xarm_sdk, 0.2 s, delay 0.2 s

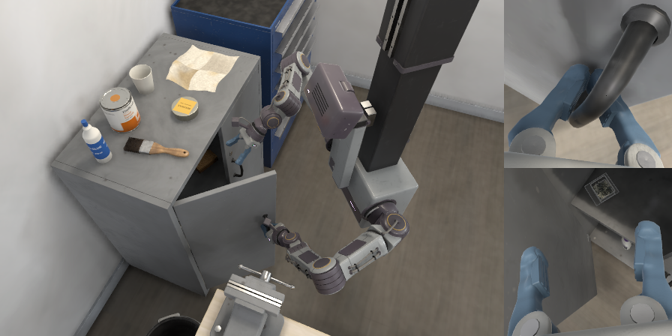R 429 -175 390, 76 8 -64, 11 -99 1, 72. L 370 -28 73, 34 -77 -54, -92 -40 0, 0. Camera 561 635 1464, -13 -56 -82, -96 28 -4
right.set_servo_cartesian([429.4, -175.0, 389.8, 179.6, -49.9, 6.9])
right.set_gripper_position(850)
left.set_servo_cartesian([369.5, -27.7, 73.3, -179.9, -57.0, -66.4])
left.set_gripper_position(0)

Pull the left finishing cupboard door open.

right.set_servo_cartesian([468.3, -172.4, 290.3, 179.4, -54.4, 2.5])
left.set_servo_cartesian([388.5, 75.2, 72.8, -180.0, -55.0, -69.2])
left.set_gripper_position(3)
